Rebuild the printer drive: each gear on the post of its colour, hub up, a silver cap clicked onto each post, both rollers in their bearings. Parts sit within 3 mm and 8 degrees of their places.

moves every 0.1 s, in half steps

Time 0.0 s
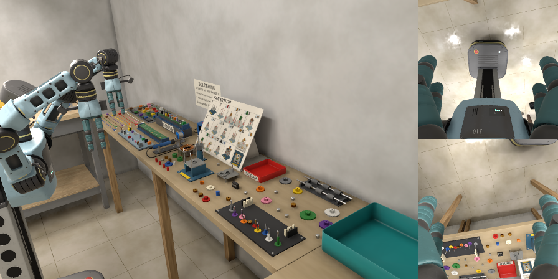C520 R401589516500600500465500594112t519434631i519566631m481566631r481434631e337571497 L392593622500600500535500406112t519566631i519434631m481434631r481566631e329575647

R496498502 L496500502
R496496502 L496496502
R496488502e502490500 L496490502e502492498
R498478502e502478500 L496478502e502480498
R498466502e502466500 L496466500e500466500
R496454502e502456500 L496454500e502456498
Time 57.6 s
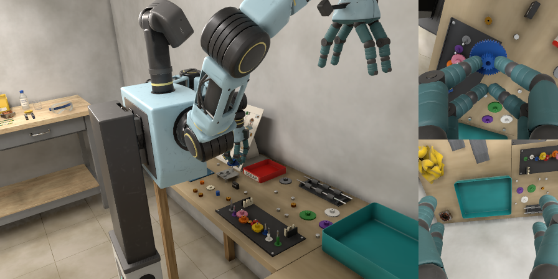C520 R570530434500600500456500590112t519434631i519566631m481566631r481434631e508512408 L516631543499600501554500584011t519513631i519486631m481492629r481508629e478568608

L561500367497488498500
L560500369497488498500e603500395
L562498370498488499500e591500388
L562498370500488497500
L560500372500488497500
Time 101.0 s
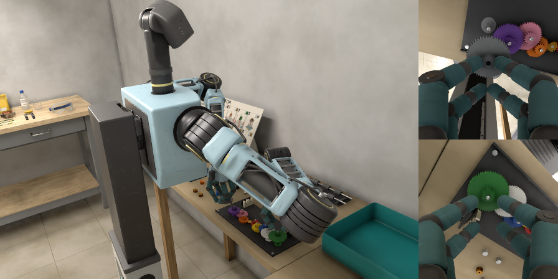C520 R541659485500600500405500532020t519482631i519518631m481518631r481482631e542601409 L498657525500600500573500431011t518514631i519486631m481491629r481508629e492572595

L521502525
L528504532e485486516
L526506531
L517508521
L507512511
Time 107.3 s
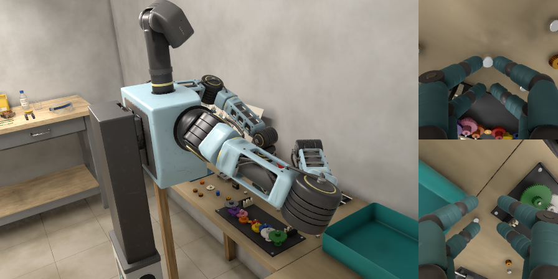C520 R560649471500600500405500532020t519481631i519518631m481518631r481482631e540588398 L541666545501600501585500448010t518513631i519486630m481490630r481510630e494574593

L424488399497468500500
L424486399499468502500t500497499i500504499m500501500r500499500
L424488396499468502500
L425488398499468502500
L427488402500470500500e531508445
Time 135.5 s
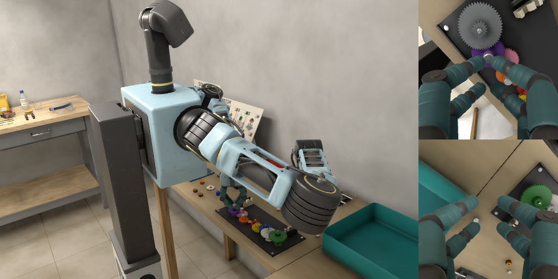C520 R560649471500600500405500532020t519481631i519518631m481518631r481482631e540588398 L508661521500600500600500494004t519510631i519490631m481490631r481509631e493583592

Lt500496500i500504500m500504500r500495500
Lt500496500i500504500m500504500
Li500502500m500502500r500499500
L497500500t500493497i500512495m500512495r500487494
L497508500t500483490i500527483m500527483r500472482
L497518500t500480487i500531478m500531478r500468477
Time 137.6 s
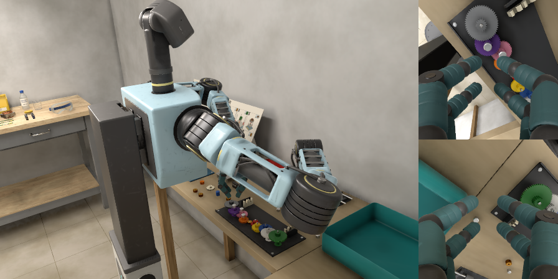C520 R559649471500600500405500532020t519481631i519518631m481518631r481482631e540587398 L508647522501600500600499495017t519518631i519484631m481483631r481516631e493575595

L494388559504510498500
L492420593508516496500r500501500
L491452618511520496500i500499500
L487478633512522494500
L488490638513522493500
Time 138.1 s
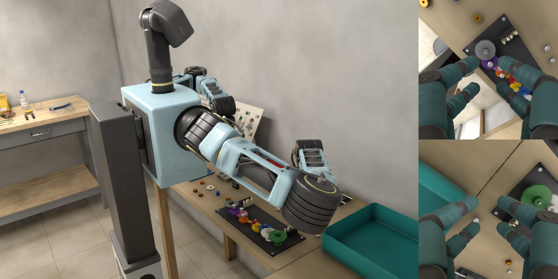C520 R560649471500600500405500532020t519481631i519518631m481518631r481482631e540587398 L508631540504600504599497484020t519518631i519482631m481482631r481518631e478565608

L486496640513522493500
L487498643513522493500
L487500643513522493500
L487500643515522494500
L487500643515522494500
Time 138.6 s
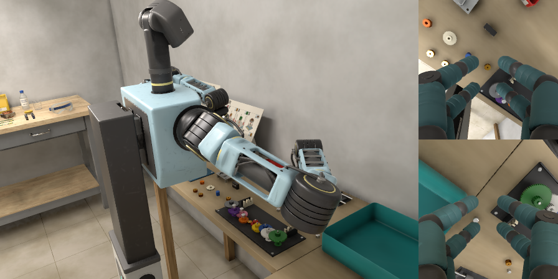C520 R559649471500600500405500532020t519481631i519518631m481518631r481482631e540587398 L506631569511599511595493468020t519518631i519482631m481482631r481518631e448565618

L485500641515522494500
L481500640513522493500
L472500639515522491500
L459500636515524491500
L446500633516524492500
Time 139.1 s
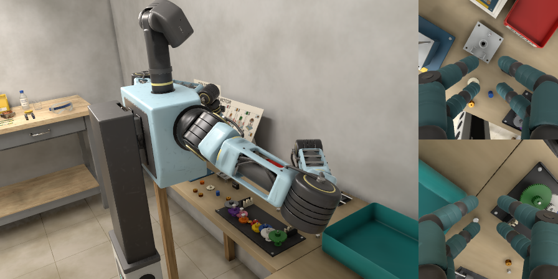C520 R559649471500600500405500532020t519481631i519518631m481518631r481482631e540587398 L503631595517597516589492455020t519518631i519482631m481482631r481518631e421568616

L432500628516524492500e371524441
L421500619516524492500
L410500607515524491500
L401500600513524493500
L392500591513522493500e402518405
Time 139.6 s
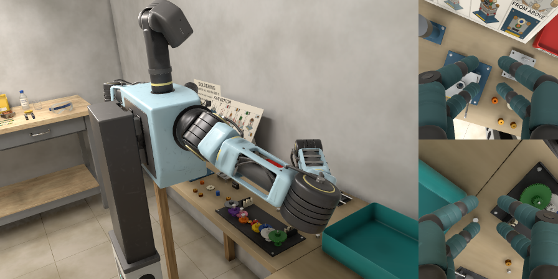C520 R559649471500600500405500532020t519481631i519518631m481518631r481482631e540588398 L486631622527594522578492438020t519518631i519482631m481482631r481518631e395573602

L386498586513522493500e413516401
L383500581513522493500e426512403
L381500577513522493500e443508411
L381500577513522493500e455508421
L381500577513522493500e468512434
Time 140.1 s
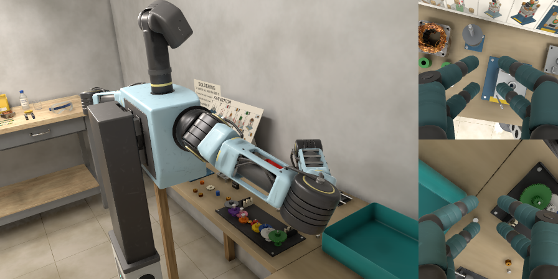C520 R559649471500600500405500532020t519481631i519518631m481518631r481482631e540588398 L463631640537590525566493426020t519518631i519482631m481482631r481518631e380575582

L381500577512522494500e477518446
L381502577514522496500e487522462
L384510576515522494500e494526475
L389520573515522494500e501532488
L407538559512518494500e506530499
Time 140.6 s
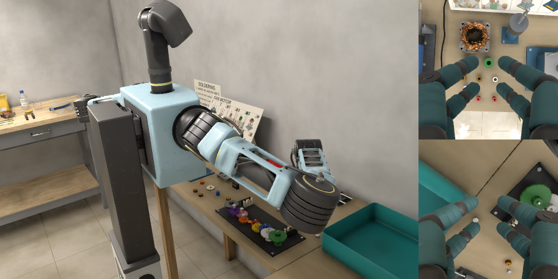C520 R559649471500600500405500532020t519481631i519518631m481518631r481482631e540588398 L439632656545585526554497416020t519518631i519482631m481482631r481518631e378580575

L428554545508514496500e509528507
L452568531e511528511
L470576519
L485582509
L492584504502500501500
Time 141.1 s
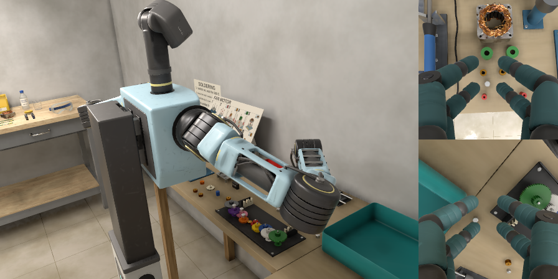C520 R559649472500600500405500532020t519481631i519518631m481518631r481482631e540588398 L429646663549583526548499412020t519518631i519482631m481482631r481518631e380586577

L497586500
L498584499e517534508
L500574497
L500562497
L500540497
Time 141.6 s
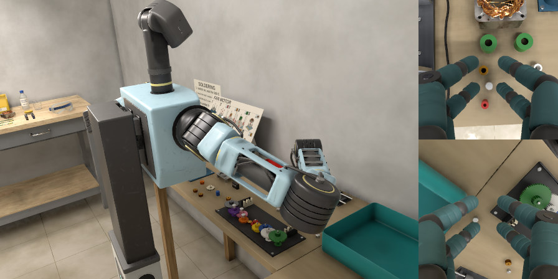C520 R559649472500600500405500532020t519481631i519518631m481518631r481482631e540588398 L428663663549583526548499412020t519518631i519482631m481482631r481518631e383592579

hold
hold
hold
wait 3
L501496496
hold
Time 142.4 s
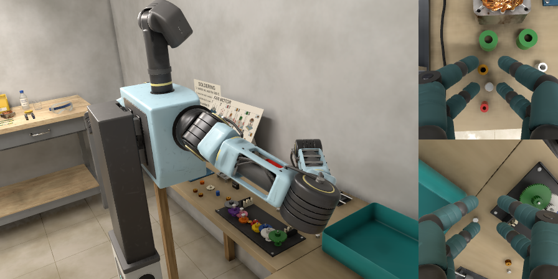C520 R559649472500600500405500532020t519481631i519518631m481518631r481482631e540588398 L428665663548584526548500412020t519518631i519482631m481482631r481518631e384593579

hold
hold
hold
L500514497
L500530497
L501536498
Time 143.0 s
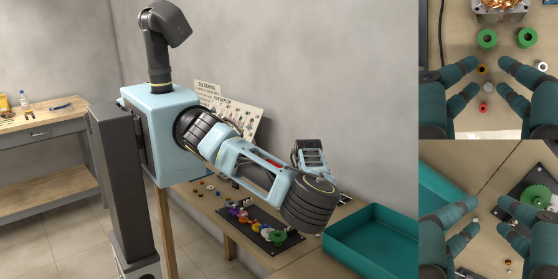C520 R559649471500600500405500532020t519481631i519518631m481518631r481482631e540588398 L429666663548584526548500412020t519518631i519482631m481482631r481518631e384594579

L501534498
hold
L498510499
hold
Lt500496500i500505500m500505500r500495500
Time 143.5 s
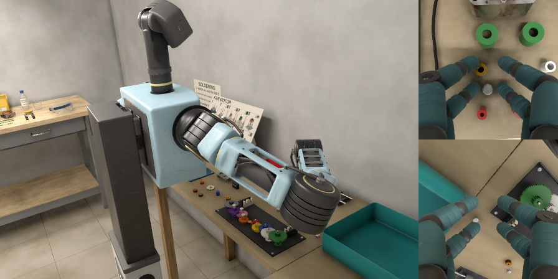C520 R559649471500600500405500532020t519481631i519518631m481518631r481482631e540588398 L429671663548583526548500412020t519518631i519482631m481482631r481518631e385596580

hold
Lt500495500i500505500r500495500
Lt500498500i500504499m500504499r500495499
Lt500497499i500505498m500505498r500492497
Lt500497499i500505498m500505498
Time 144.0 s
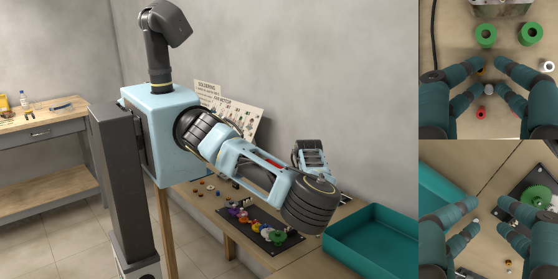C520 R559649471500600500405500532020t519481631i519518631m481518631r481482631e540588398 L429671663548584526548499412009t519513631i519488630m481487631r481516631e385596580

hold
hold
Li500501500r500494499
hold
hold
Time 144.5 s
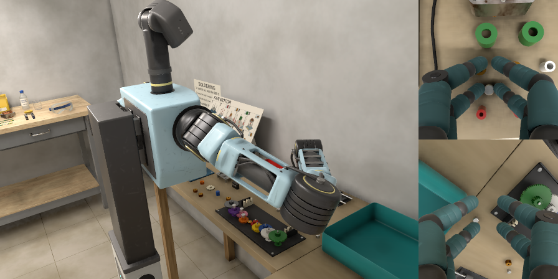C520 R559649471500600500405500532020t519481631i519518631m481518631r481482631e540588398 L429671663548584526548499412003t519511630i519491629m481488630r481515631e385596580

Lt500502501i500496502m500499501r500498500
L498498499
L498486499m500499501
L498466499r500497500
L498440499r500497500e485478490
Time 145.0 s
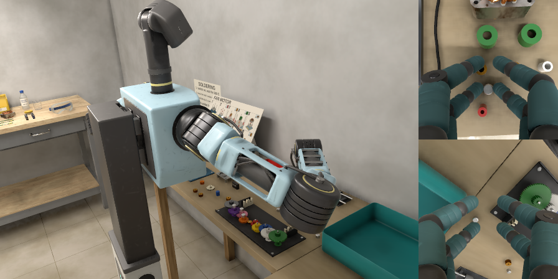C520 R559649472500600500405500532020t519481631i519518631m481518631r481482631e540588398 L429669663548584526548499412008t519513631i519488631m481486631r481514631e384594580

L500412497i500499500e480468487
L504388495e477460484
L516378487500498500500
L538382471498490503500r500498499e471424485
L564404451493480505500m500502499
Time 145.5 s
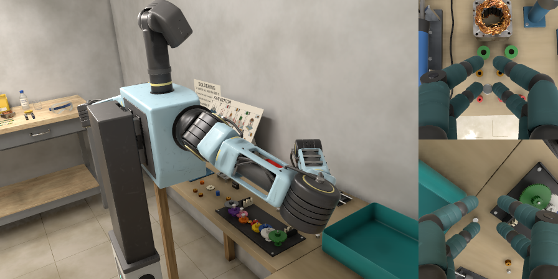C520 R559649472500600500405500532020t519481631i519518631m481518631r481482631e540588398 L432646660546584527551500414009t519513631i519487631m481486632r481513631e379585576

L592434432491472505500
L609460420491468505500m500503499r500498499e493442505
L615476415489466507500e504456521
L615482415489466507500e513472536
L615484415489466507500m500503499e523486551
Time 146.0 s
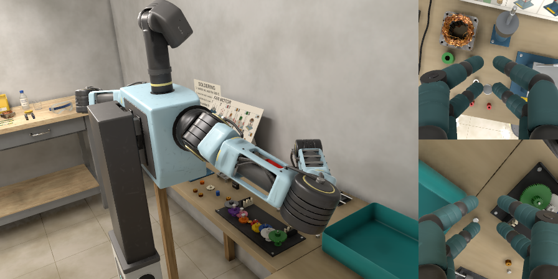C520 R559649471500600500405500532020t519481631i519518631m481518631r481482631e540588398 L454639645534589531569498428009t519513631i519487631m481486631r481513631e378573578

L614486417491466505500e536502564
L614484417491464505500e551506581
L611486414489464507500m500504499e564506594
L609488410489462507500
L604492404489462507500
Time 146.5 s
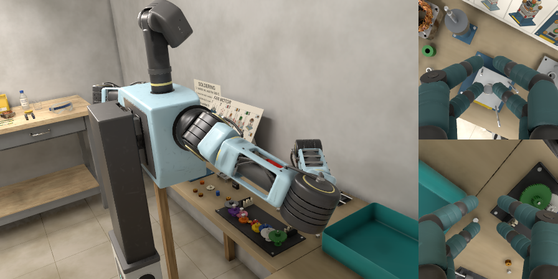C520 R559649471500600500405500532020t519481631i519518631m481518631r481482631e540588398 L477636627521593531585498448009t519513631i519487631m481487631r481513631e389573595

L598496399488462509500
L590500390489462507500
L581504385493464505500
L571510378499466504500r500497499
L562514373504468501500e677484553
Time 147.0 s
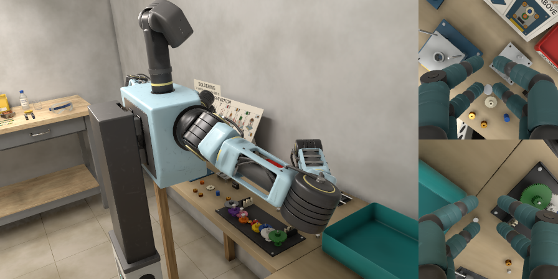C520 R559649472500600500405501532020t519481631i519518631m481518631r481482631e540588398 L495637604508595531596501472009t519513631i519487631m481487631r481513631e417570615

L553520368510470500500
L543524365514470498500m500504498
L532528362514472498500e705504486
L523532361512472497500e702516458
L518534361512474497500
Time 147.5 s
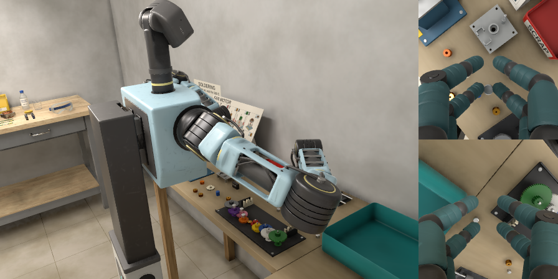C520 R559649471500600500405500532020t519481631i519518631m481518631r481482631e540588398 L503643577501591542600502492009t519513631i519487631m481487631r481513631e459569616

L512536362512474497500e676540412
L511536361512474497500r500496499e667526392
L511536361512474497500m500503499e653520371
L509534362513476500500e637502356
L509534367511476499500e611508350
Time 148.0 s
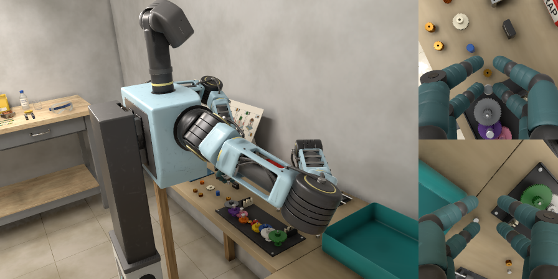C520 R560649471500600500405500532020t519481631i519518631m481518631r481482631e540588398 L505650549493586551599501511009t519513631i519487631m481487631r481513631e493575594

L508532384510480497500e579516368
L504534414507484498500e546528404
L501528447e522524443
Lr500496498
L498508493498498499500
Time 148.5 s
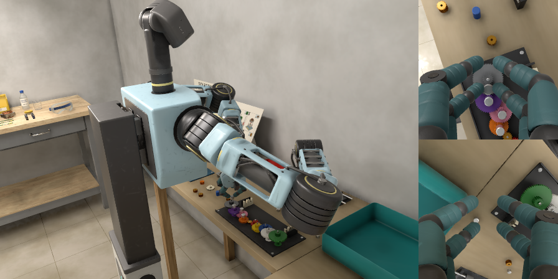C520 R560649471500600500405500532020t519481631i519518631m481518631r481482631e540588398 L507656534489584554598500520009t519513631i519487631m481487631r481513631e504579574

hold
hold
Lr500496499
Lm500504500
hold
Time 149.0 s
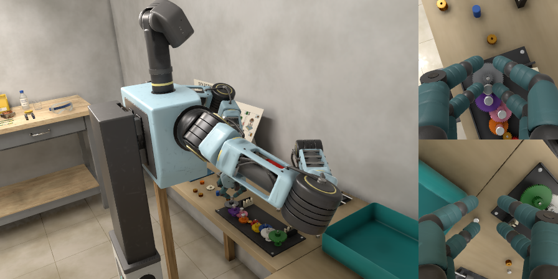C520 R560649471500600500405500532020t519481631i519518631m481518631r481482631e540588398 L507656534489584553598500520009t519513631i519487631m481487631r481513631e504579574

L498500503
L496500505m500504499
Lm500504498
hold
hold
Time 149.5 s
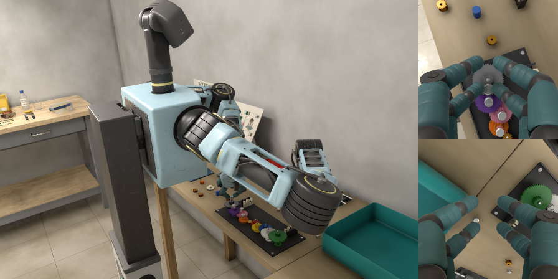C520 R560649471500600500405500532020t519481631i519518631m481518631r481482631e540588398 L506656535489584553598500520009t519513631i519487631m481487632r481513631e504579574

L497500500m500504498
hold
L498500503499500504500
L498500509497500510500
L500500513496500518500
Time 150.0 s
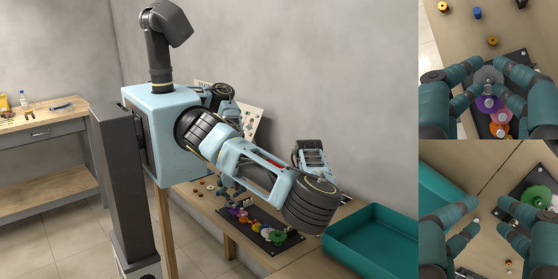C520 R560649471500600500405500532020t519481631i519518631m481518631r481482631e540588398 L506656535487584553598502520009t519513631i519487631m481487631r481513631e504579575

L499500517495500522500
L500502516497500520500m500504498
L500502513498500516500
L499506507497500510500
L498508503499500504500
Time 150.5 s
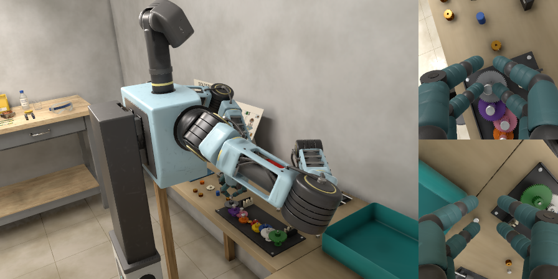C520 R560649471500600500405500532020t519481631i519518631m481518631r481482631e540588398 L507657538476583551597516520009t519513631i519487631m481487631r481513631e503580577

L498512503
L499512502
L499512502
L497512500
L497510500
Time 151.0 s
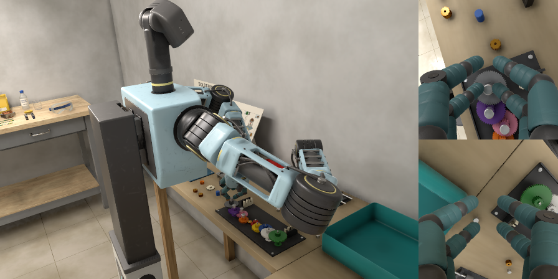C520 R560649471500600500405500532020t519481631i519518631m481518631r481482631e540588398 L507660538476583551597516520009t519513631i519487631m481487631r481513631e503581577

hold
Lm500505499
hold
hold
hold
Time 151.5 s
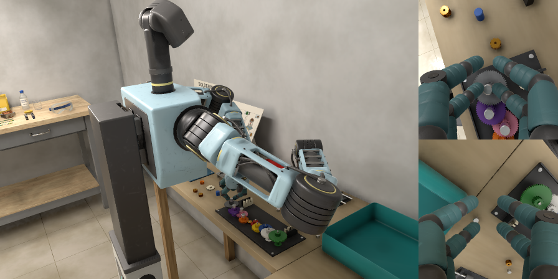C520 R560649471500600500405500532020t519481631i519518631m481518631r481482631e540588398 L507660538476583551597516520009t519513631i519487631m481487631r481513631e503582576

L496500502
Lt500504500i500496500m500501499r500501499
Lm500500499
Lm500499499r500502499
Lm500499499r500502500
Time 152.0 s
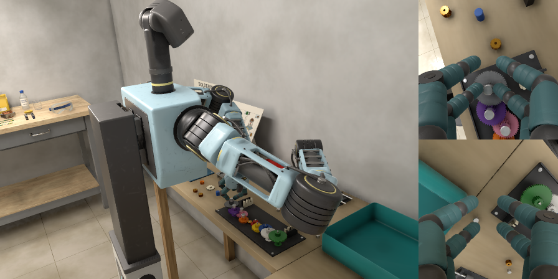C520 R560649471500600500405500532020t519481631i519518631m481518631r481482631e540588398 L507660538476583551597516520017t519516631i519484631m481486631r481514630e503582576

L497498500m500499499
L497492500498500499500m500498500r500502501
L497484500494500498500m500498501
L495480503485498493500m500498501
L495482506476498489500
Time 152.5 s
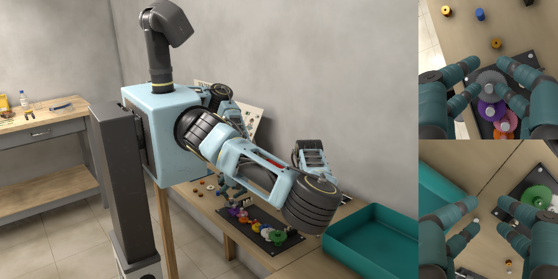C520 R560649471500600500405500532020t519481631i519518631m481518631r481482631e540588398 L506658538478585547597515520017t519517631i519483631m481484631r481516631e502580579

L494488508467498484500
L493494509461496479500
L491500508458496479500
L494502508456496478500
L495506506458496479500
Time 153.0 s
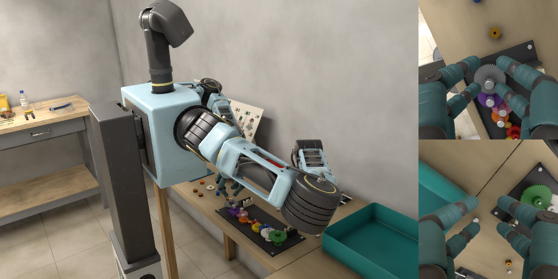C520 R559649471500600500405500532020t519481631i519518631m481518631r481482631e540587398 L506658539490597520598506519017t519517631i519483631m481484631r481516631e492577594

L495510506461496479500
L493510505468498482500
L495508503474498487500
L496504502483498492500
hold
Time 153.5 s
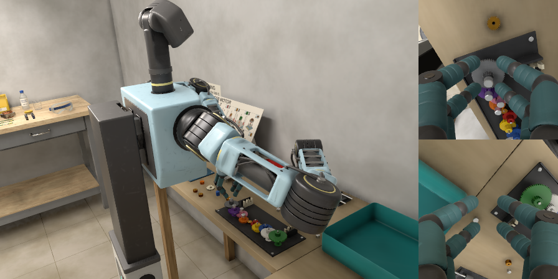C520 R559649471500600500405500532020t519481631i519518631m481518631r481482631e540587398 L505659539500600501598500520017t519517631i519483631m481484631r481516631e480578605

hold
Lt500496500i500505500m500504500r500495500
Lm500505500
Lt500495500i500505500r500495500
Lt500495500i500505500m500505500r500495500
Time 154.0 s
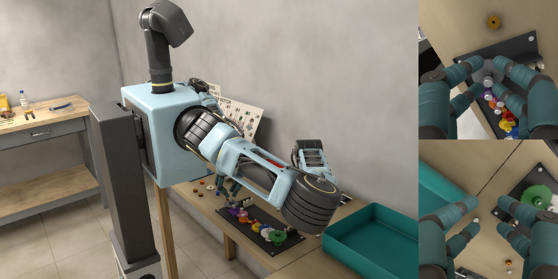C520 R560649471500600500405500532020t519481631i519518631m481518631r481482631e540588398 L506659539500600500598500520009t519513631i519487631m481487631r481512631e479578606

Lt500495500i500505500m500505500r500495500
Lt500495500i500505500m500505500r500495500
Lt500495500i500505500m500505500r500495500
Lt500499500i500501500m500501500r500499500
L497502500t500493496i500512494m500512494r500488494
L497508500t500482490i500527483m500527484r500473483
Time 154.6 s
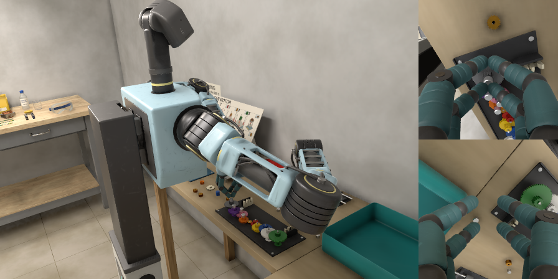C520 R559649471500600500405500532020t519481631i519518631m481518631r481482631e540588398 L505659539500600500598500520000t519506631i519493631m481493631r481506631e479578606

L497518500t500478486i500533476m500533477r500467476
L497524500t500484492i500525485m500524486r500475485
L497528500t500492496i500515492m500514492r500485492
L497530500t500499500i500505498m500504498r500495498
Lt500501500i500502499m500501499r500498499
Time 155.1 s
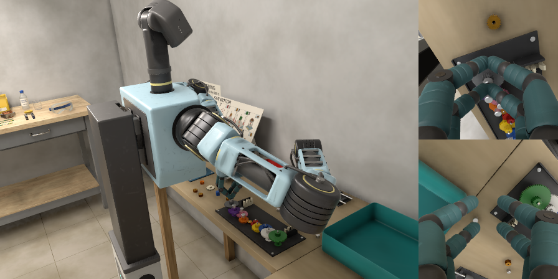C520 R559649471500600500405500532020t519481631i519518631m481518631r481482631e540587398 L505661539501600499598499520000t519505630i519494631m481495629r481505629e479579606

Lr500499500
Lm500501500
Li500503498m500501501r500500501
L497524500m500500501
R499500507 L497516500t500499499i500502498m500499501r500502501
R503502522500498500500 L497500500t500505500i500496500m500492503r500508503
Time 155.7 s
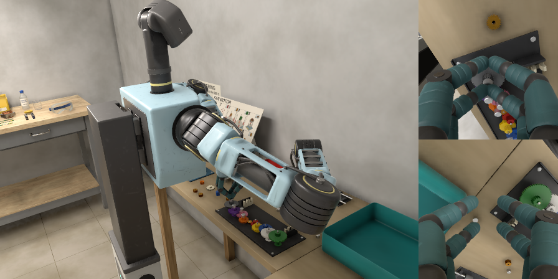C520 R559649472500600500405500532020t519481631i519518631m481518631r481482631e540588398 L505661539501600498598499520000t519507630i519493630m481494627r481505627e478580606

R506508548 L498482506t500511501i500489501m500485504r500516504
R506512576500494500500 L496458518t500513501i500486501m500482503r500519503
R506518602500494500500 L494450543m500489501r500515502e466458527
R505520619500492500500 L491462579t500504500i500495500m500495500r500506500
R506520627501492498500 L489482608m500500501r500501500
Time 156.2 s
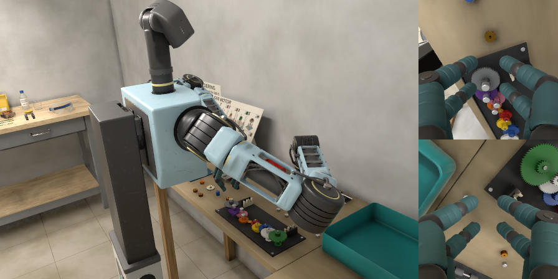C520 R562653489499600499404499528020t519481631i519518631m481518631r481482631e546598412 L505655547501600500598500520024t519520631i519480631m481478631r481523631e474575610

R507522633501492498500 L488494625t500499500m500501500r500498500
R509522634501492498500 L487498630m500502500
R508524631501492498500 L488498625r500498500
R510524630501492498500 L490498609m500502500
R511524628501492498500 L491500585i500501500r500499500
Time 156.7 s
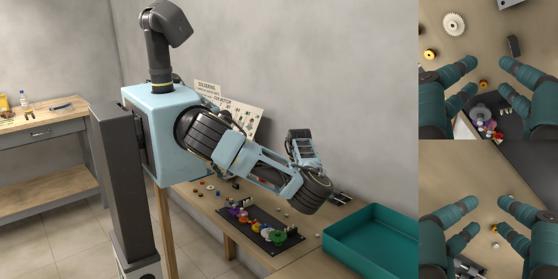C520 R564658517499600499403499522020t519481631i519518631m481518631r481482631e551605439 L503654573500600499598500520023t519519631i519480631m481480631r481520631e450571618

R511522628501492498500 L494500556r500499500
R511522628502492497500 L496500530m500501500
R511522628502492497500
R510524623502492497500 Lt500499500m500501500r500499500
R508526603502492497500
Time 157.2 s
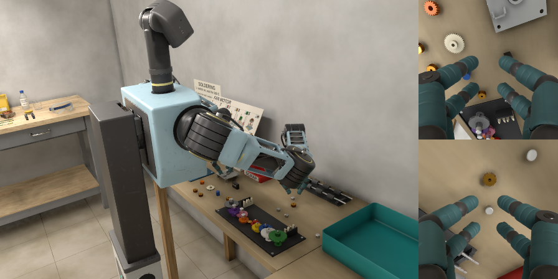C520 R566662541499600499401499517020t519481631i519518631m481518631r481482631e547603468 L503654578500600500598500520022t519519631i519481631m481481631r481520631e444571619

R505530571
R503530538
hold
R502510501
hold
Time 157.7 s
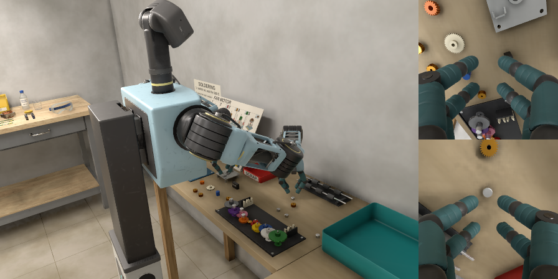C520 R567667551500600499401500515020t519481631i519518631m481518631r481482631e542601479 L503654578500600500598500520021t519518631i519481631m481481631r481519631e444571619

hold
hold
hold
hold
R499500494 L499498494
L501498493
